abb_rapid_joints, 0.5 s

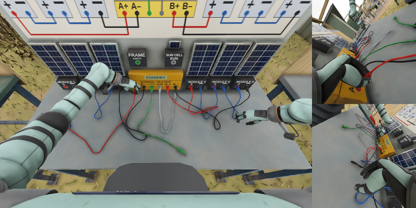R joints 25 95 -62 104 143 -32 -80, 349 -411 89, 13 -6 -99, 42 91 0, 26, tips 12 20 104, 18 58 105, 3 58 105. L joints 44 27 -30 61 112 -81 -57, 537 116 82, 13 -21 -97, 0 98 -21, 8, tips 12 -28 104, 18 -49 105, 3 -49 105. Torso joints 390. Base. Head 0 54. Camera 73 -2 631, 57 0 -82, 0 -100 0
T_ROB_R: MoveAbsJ [25.5,94.8,-61.8,104.3,143.3,-32.3,-80.0], vmax, fine, tool0;
T_ROB_R: g_MoveTo 26.0;
T_ROB_R: Set_thumb [12.5,19.8,104.4];
T_ROB_R: Set_index [17.6,58.4,104.9];
T_ROB_R: Set_middle [3.0,58.4,105.3];
T_ROB_L: MoveAbsJ [43.9,27.1,-29.5,60.6,111.9,-81.4,-56.6], vmax, fine, tool0;
T_ROB_L: g_MoveTo 8.4;
T_ROB_L: Set_thumb [12.3,-28.0,104.1];
T_ROB_L: Set_index [18.4,-48.8,104.9];
T_ROB_L: Set_middle [3.0,-49.1,105.0];
Set_torso [389.9];
Set_base [0.0,0.0,0.0];
Set_head [-0.1,54.1];

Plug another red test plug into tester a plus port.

T_ROB_R: g_MoveTo 25.9;
T_ROB_R: Set_thumb [12.7,19.9,104.1];
T_ROB_L: MoveAbsJ [45.7,25.9,-29.3,56.8,112.3,-81.8,-58.3], vmax, fine, tool0;
T_ROB_L: g_MoveTo 0.0;
T_ROB_L: Set_thumb [14.3,-45.2,98.0];
T_ROB_L: Set_index [17.3,-38.2,100.8];
T_ROB_L: Set_middle [3.5,-42.5,102.1];
Set_base [0.1,0.0,0.0];
